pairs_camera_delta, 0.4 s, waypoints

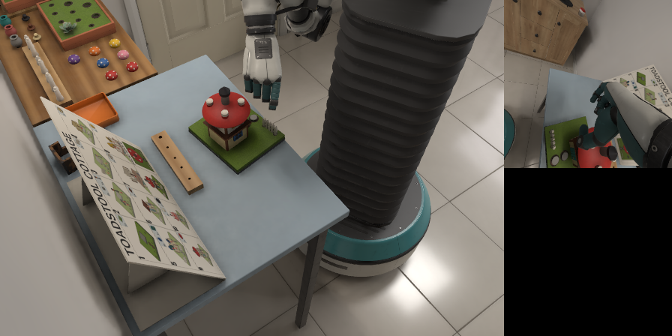R 40 -154 985, 3 59 81, 6 80 -59, 32, tips 16 14 108, 16 79 109, 7 43 74, -10 40 66, -22 39 59. Base. Camera 1684, -2 -60 -80

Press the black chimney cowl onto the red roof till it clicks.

done
